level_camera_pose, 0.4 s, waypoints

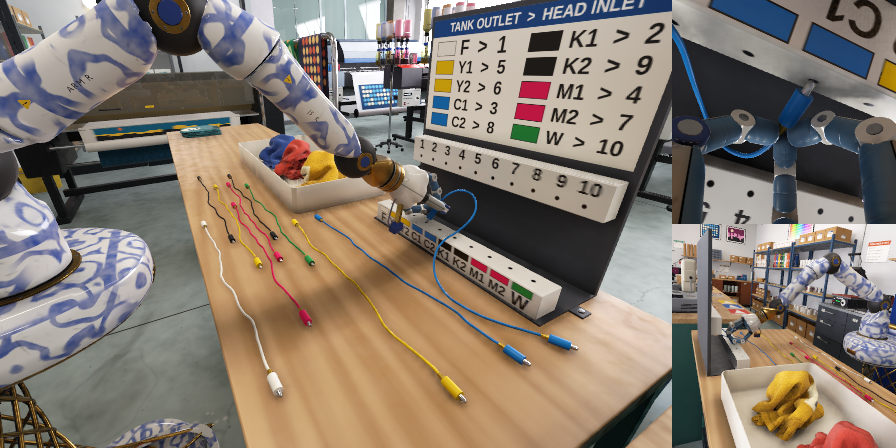R 219 281 670, 75 53 39, -39 -10 91, 2, tips 0 -13 132, 10 6 132, -1 2 133. Base. Camera 1190, -1 44 90, 100 3 0
R555570417575553539461490591002t500500500i500500500m500500500 B500500500

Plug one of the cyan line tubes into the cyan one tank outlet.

R553571417572559537460490591000t500505497i495497497m507495495
